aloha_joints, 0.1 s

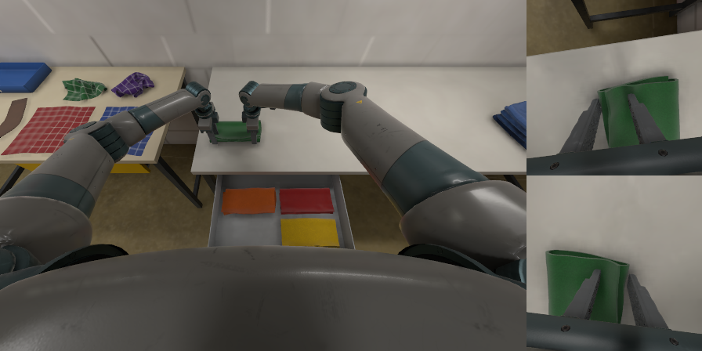R joints 73 -2 -105 50 82 -66 -33, 706 44 839, 7 0 -100, -100 0 -7, 45. L joints 59 30 -75 71 62 -77 -50, 705 235 839, 8 0 -100, 100 0 8, 46. Torso joints 842. Base. Head 0 62. Camera 120 1 1548, 47 0 -88, 0 -100 0
[1.036, 0.515, -1.303, 1.239, 1.083, -1.350, -0.866, 0.36, 1.277, -0.032, -1.829, 0.874, 1.425, -1.152, -0.580, 0.36, 0.842, 0.000, 0.000, 0.000, 0.000, 1.082]

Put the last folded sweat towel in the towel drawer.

[1.034, 0.512, -1.303, 1.231, 1.086, -1.348, -0.871, 0.36, 1.272, -0.037, -1.829, 0.861, 1.428, -1.152, -0.589, 0.35, 0.841, 0.000, 0.000, 0.000, -0.001, 1.081]
